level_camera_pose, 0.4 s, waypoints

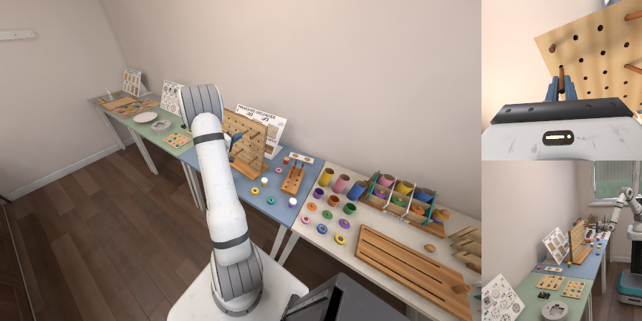R -5 481 725, 68 0 73, -19 97 17, 11. Base. Head -51 42. Camera 790, 0 67 74, 100 0 0
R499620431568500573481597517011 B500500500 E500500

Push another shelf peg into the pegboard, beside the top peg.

R500620433568500573481597517000
